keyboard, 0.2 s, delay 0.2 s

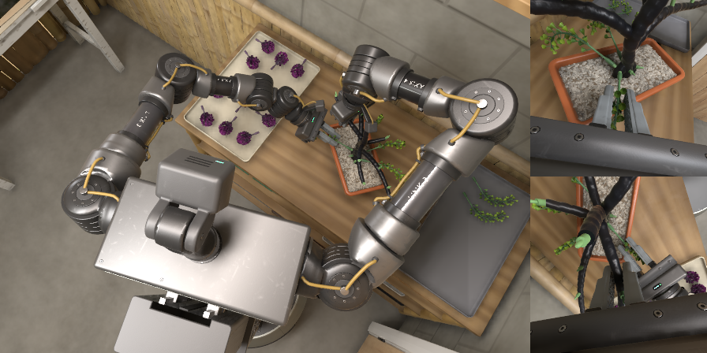R 191 973 445, 1 100 0, -83 1 -56, 13. L 172 1104 442, 77 53 -35, -41 0 -91, 16. Base. Camera 1983, -4 96 28, 100 4 0

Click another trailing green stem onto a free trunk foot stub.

R> z23 L> a1 s1 z11
